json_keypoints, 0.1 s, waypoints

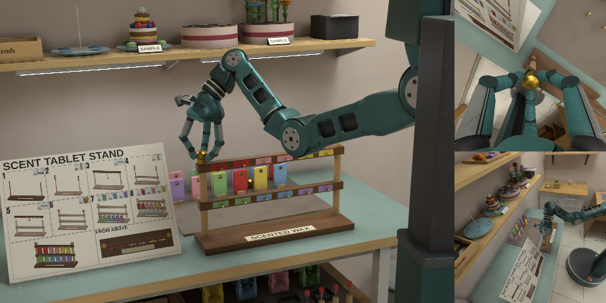R 492 417 256, 3 13 -99, 32 -94 -11, 26, tips 0 -21 152, 19 11 152, -17 10 152. Base. Camera -907 457 667, 96 -7 -28, -8 -100 -3
{"arm": {"points": [488.7, 402.1, 375.0, 484.7, 438.9, 258.6, 499.2, 396.0, 253.5], "thumb": [0.0, -21.1, 151.9], "index": [19.1, 11.0, 152.3], "middle": [-17.4, 10.0, 151.8]}, "base": [0.0, 0.0, 0.000]}

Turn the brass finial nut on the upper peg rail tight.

{"arm": {"points": [479.8, 405.9, 375.9, 495.2, 432.4, 258.8, 488.1, 401.9, 255.2], "thumb": [0.0, -14.2, 149.0], "index": [9.1, 5.0, 147.3], "middle": [-8.3, 5.0, 147.8]}}
